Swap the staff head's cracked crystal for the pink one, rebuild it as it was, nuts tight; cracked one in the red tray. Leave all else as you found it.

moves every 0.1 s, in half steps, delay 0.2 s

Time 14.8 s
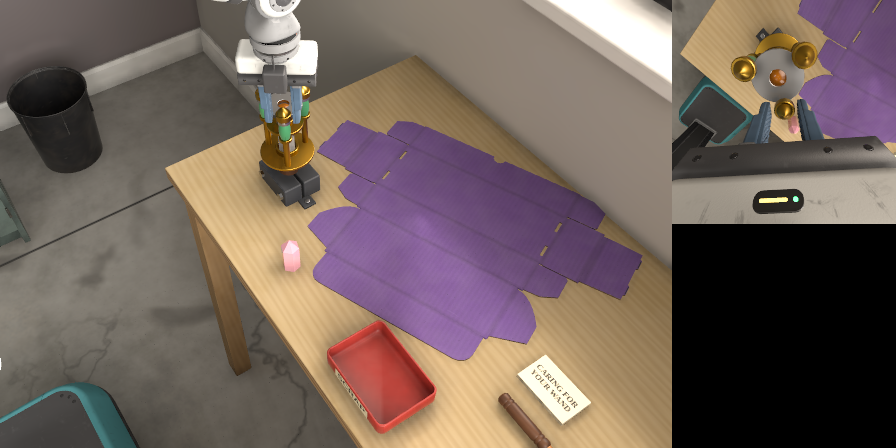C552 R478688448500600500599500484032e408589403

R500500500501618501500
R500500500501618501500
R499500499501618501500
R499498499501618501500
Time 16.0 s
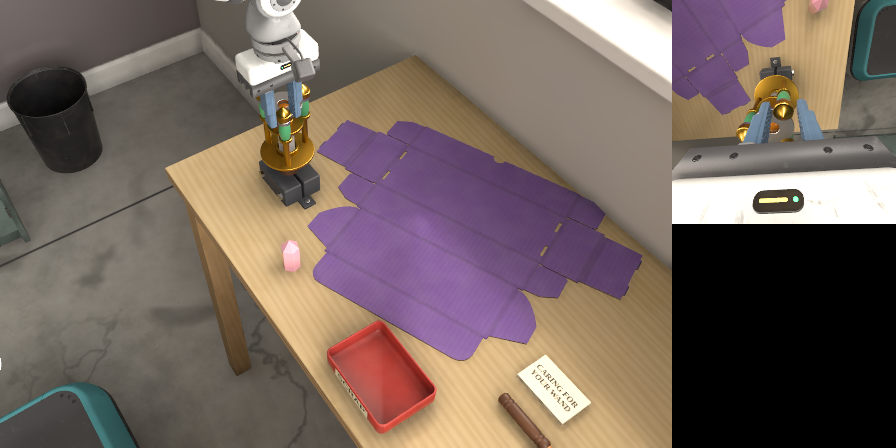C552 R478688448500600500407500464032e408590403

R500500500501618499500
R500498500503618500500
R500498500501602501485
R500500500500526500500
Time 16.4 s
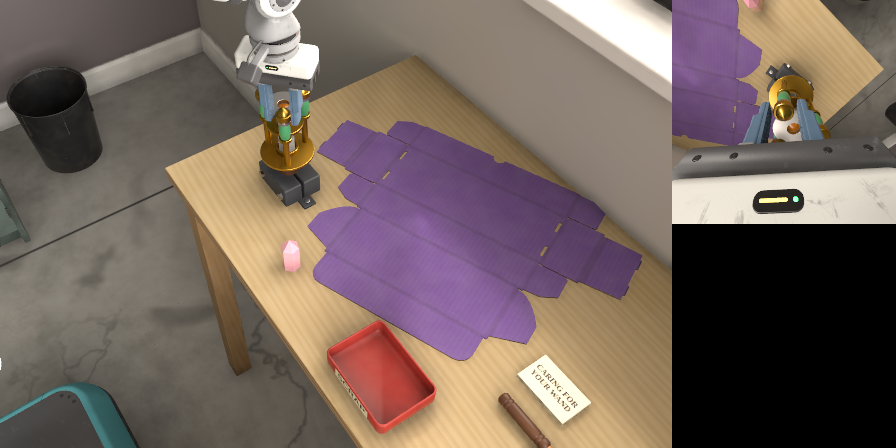C552 R478688448500600500410500544032e407589403

R500500500499442499500
R500500500499392499500
R500498500500382500500
R500498500499380499500
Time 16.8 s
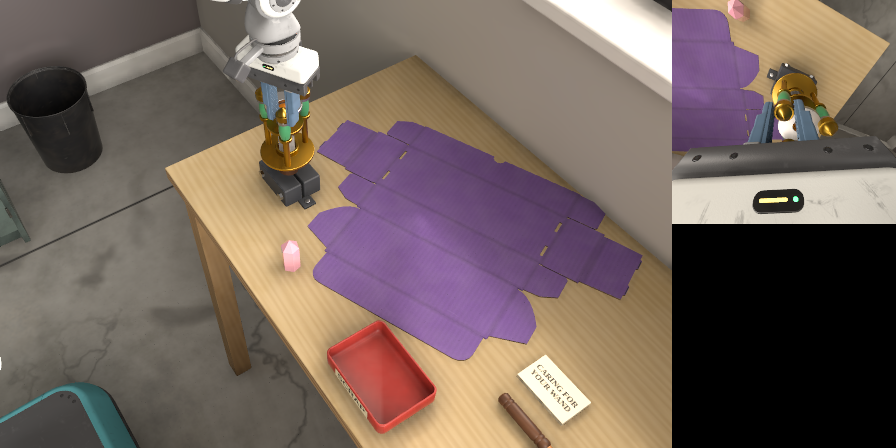C552 R478688448500600500407500537024e407589403

R497498500499382499500
R497498500499382499504
R497498500499382499500
R497498500499380499500
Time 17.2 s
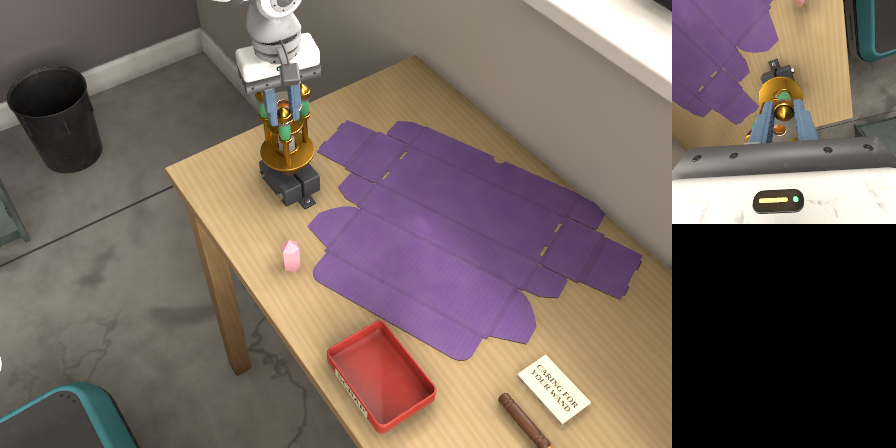C552 R479688448500600500415500447024e408590403

R497498500499380499500
R496498499500382500500
R496498499500382500500
R496498499499382499500
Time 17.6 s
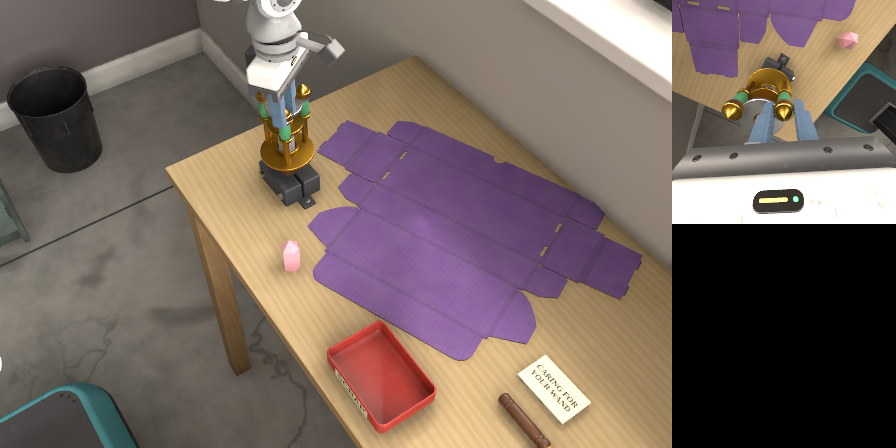C552 R479688448500600500473500404024e408590403

R496498499499382499500
R497498497497382500500
R496498496497382500500
R496498496497382500500
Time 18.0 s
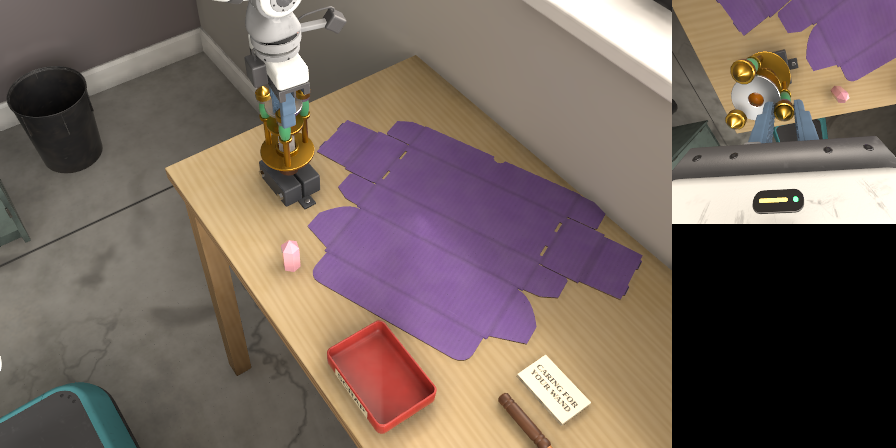C552 R479688448500600501553501415024e408589403

R496498496499382499500
R496498496499380499500
R499498496497380497500
R499498496497382497500
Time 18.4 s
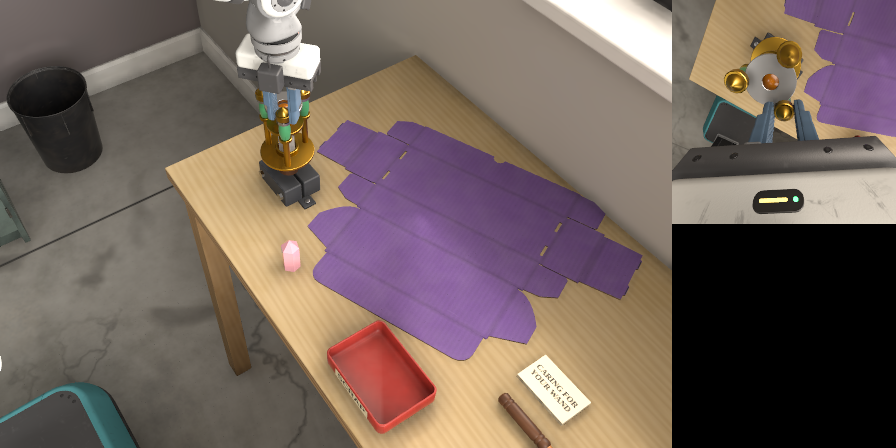C552 R479688448499600501600501493024e408590403

R499498496497382497500
R499498496499382499500
R499498496499382499500
R499498496499382499500
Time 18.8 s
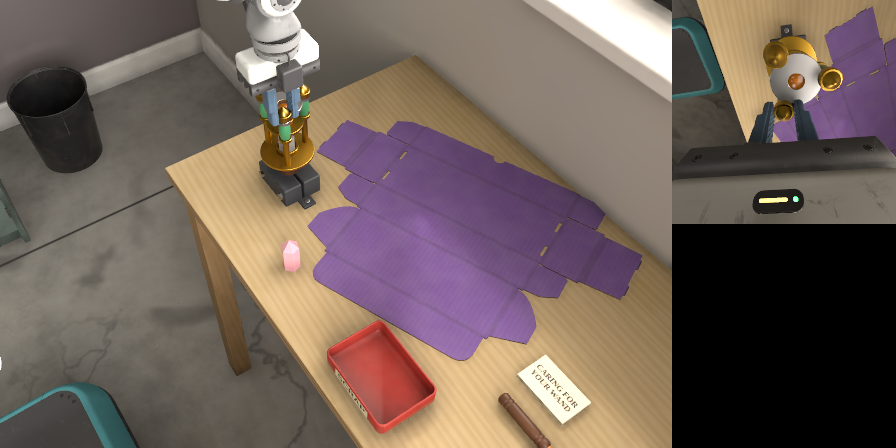C552 R478688448499600500573500569024e408590403

R500498497499382499500
R500498497500382497500
R500498497500388497500
R500498497500426497500
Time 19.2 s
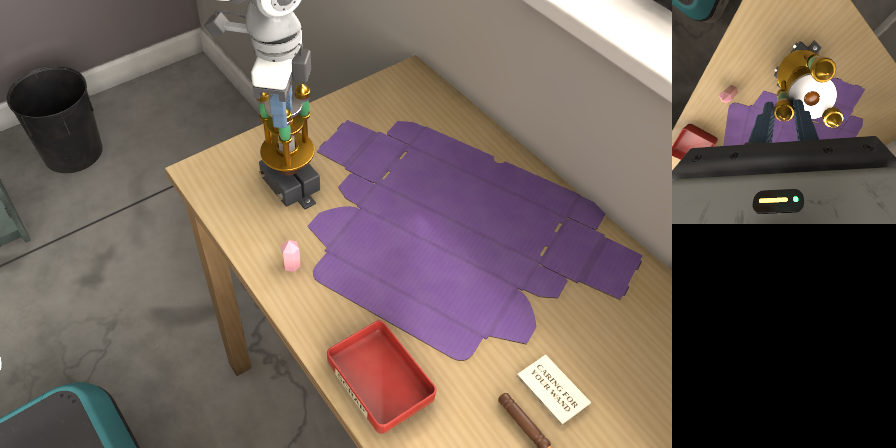C552 R478688448499600500498500600024e408590403

hold
hold
hold
R500498497500546500514
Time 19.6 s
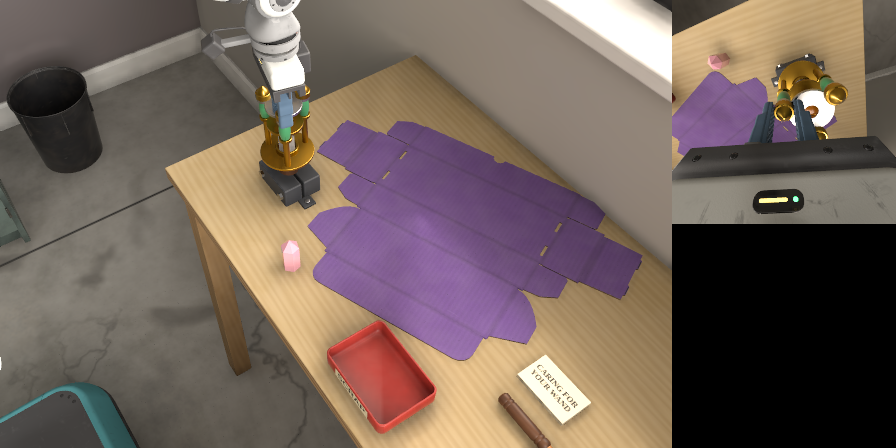C552 R478688448500600500466500594024e407589403

R501498499500594500508
R500498497500618500500
R499498499500620500500
R500500500501620501500
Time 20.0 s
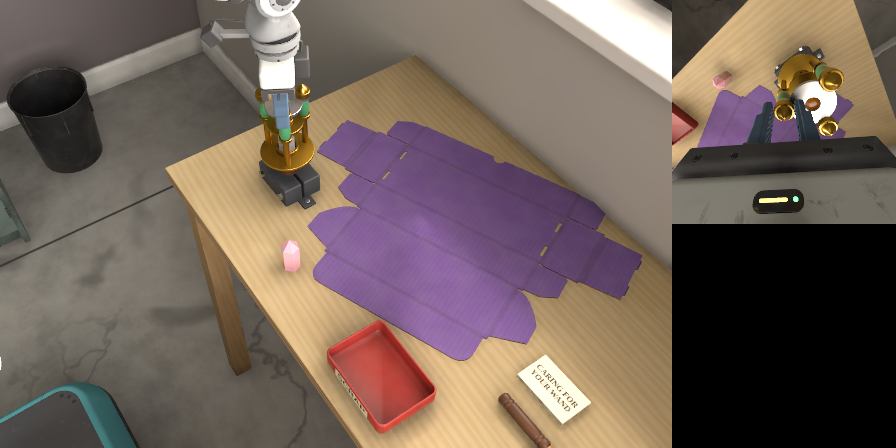C552 R478687448500600500506500600031e407589403

R500500500501618501500
R500500500501618501500
R499500501500618500500
R499500501500618500500
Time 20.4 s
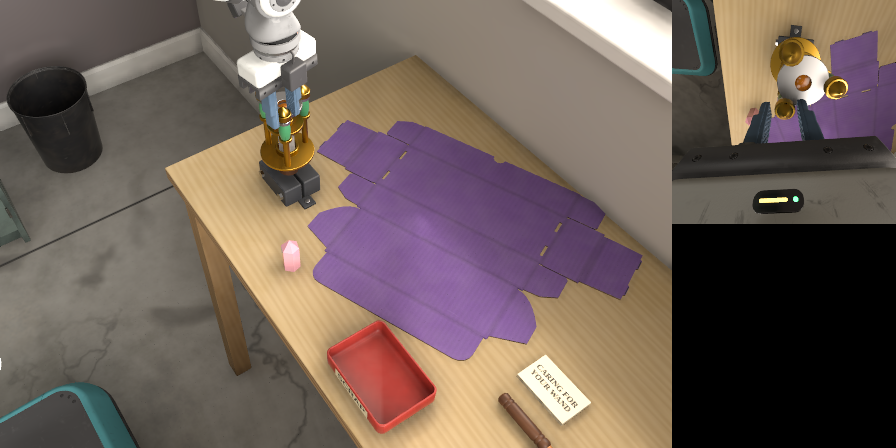C552 R478687448500600500584500554032e407589402

R500500500501618501500
R501500499501618501500
R501500499501620501500
R500500500501620501500
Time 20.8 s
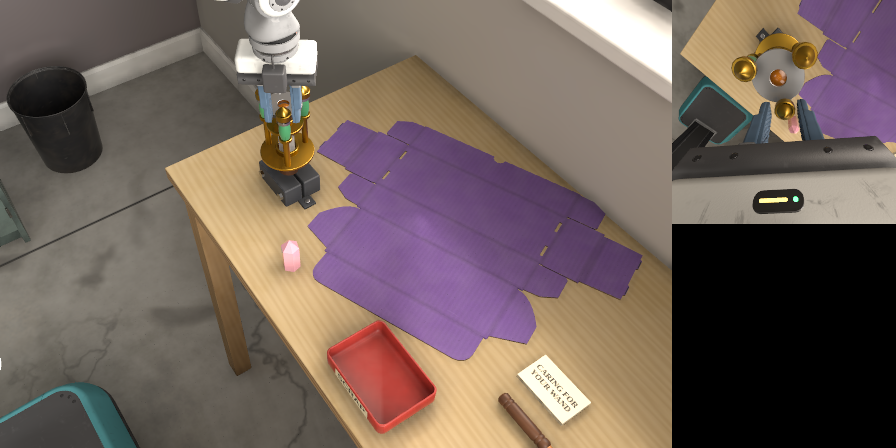C552 R478688448500600500597500474032e407589403

R499498499501618501500
R499498499500618500500
R500500500500618500500
R499500501501618501500
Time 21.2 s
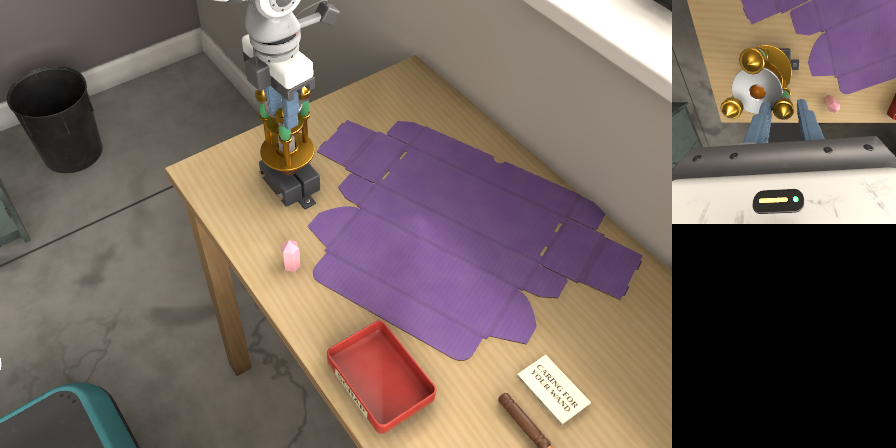C552 R478687448500600500554500416032e407589403

R500500500501618501500
R500498500501618501500
R500500500501618501500
R500500500501618501500
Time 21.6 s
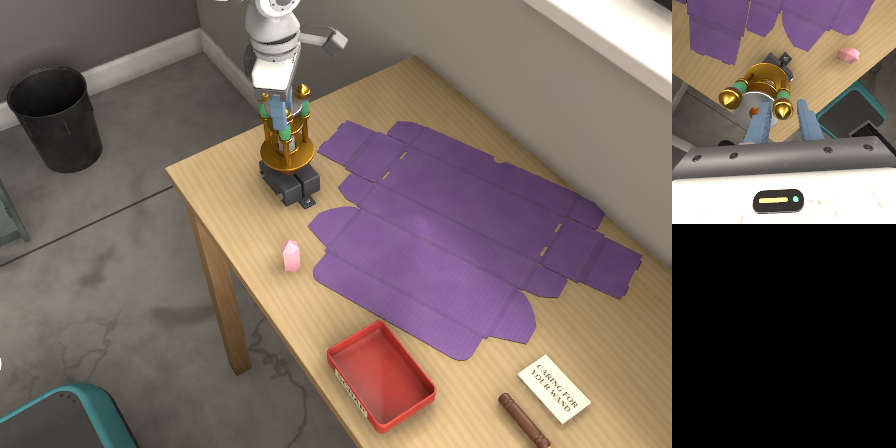C552 R478688448500600500474500403032e407589403

R499500499500618500500
R500498500500618500500
R500498500500618500500
R500500500501618501500
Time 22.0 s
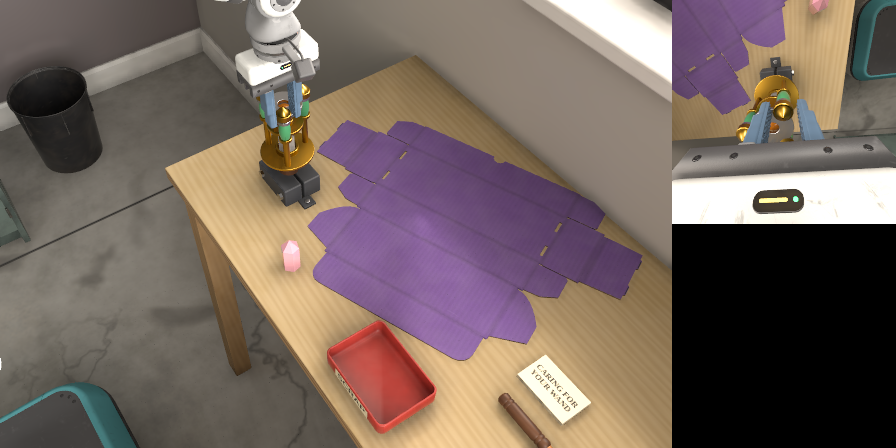C552 R478688448500600500411500454032e408589403

R499500499501618501500
R499500499500618500500
R500498500500604500485
R500500500500526500500
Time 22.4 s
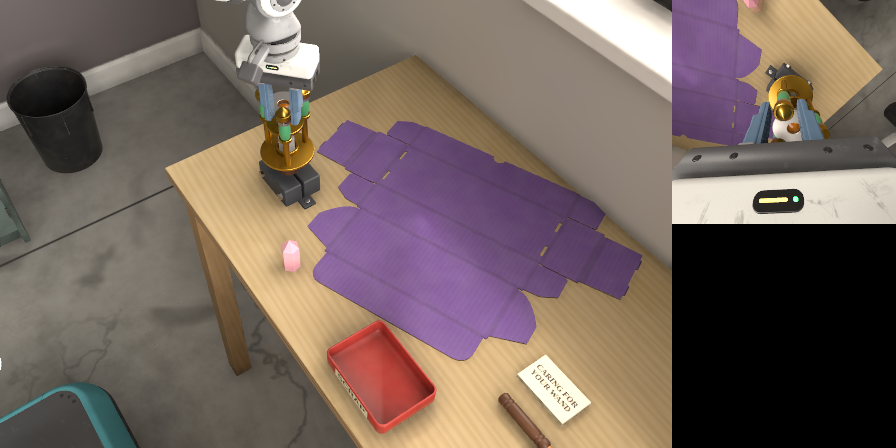C552 R478687448500600500410500544032e408589403

R500500500500442500500
R500500500499392499500
R500500500499382499500
R500500500500380500500
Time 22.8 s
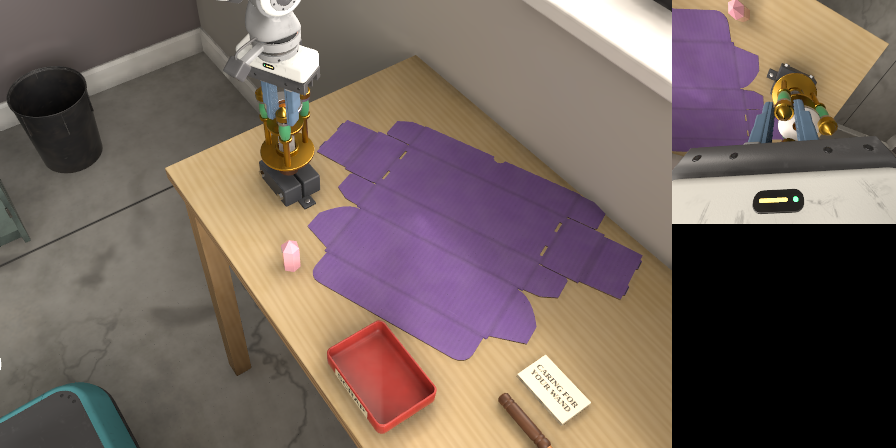C552 R478687448500600500407500537024e408590403

R497500500500382500504
R497500500499382499500
R497500500499382499500
R497500500500380500500
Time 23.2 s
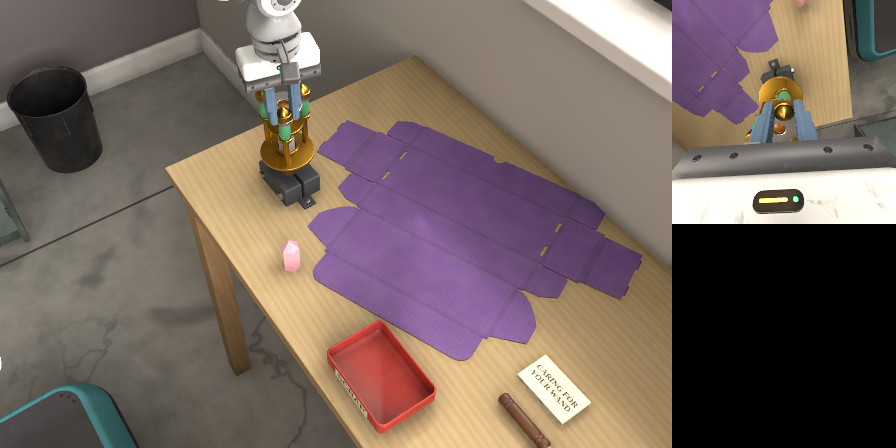C552 R479687448500600500410500456024e408590403

R497500500500382500500
R496500499500382500500
R496500499499382499500
R496500499499380499500
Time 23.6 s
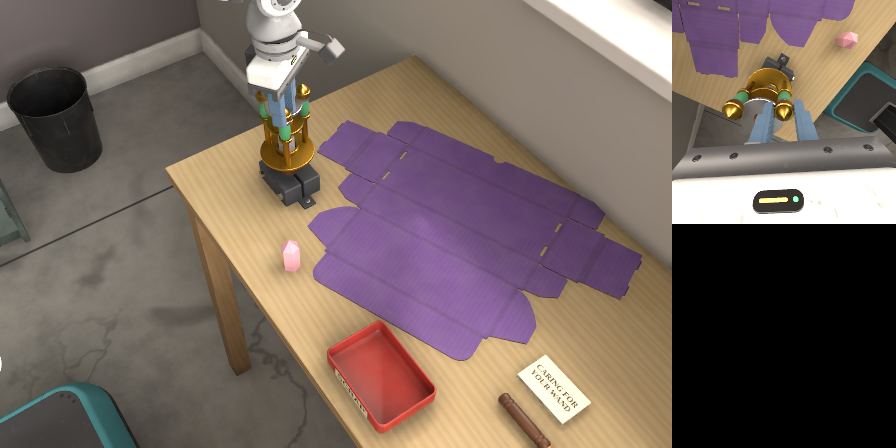C552 R479687448500600500483500402024e408589403

R496500499499380499500
R494500497497382500500
R496500496497382500500
R496500496497382500500
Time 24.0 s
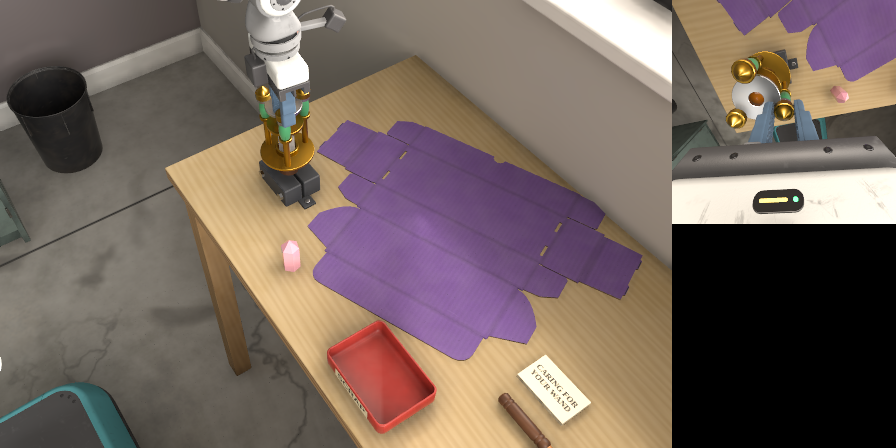C552 R479687448500600501553500415024e407589403

R496500496497382500500
R497500494497382500500
R497500494497382497500
R499500496497382497500
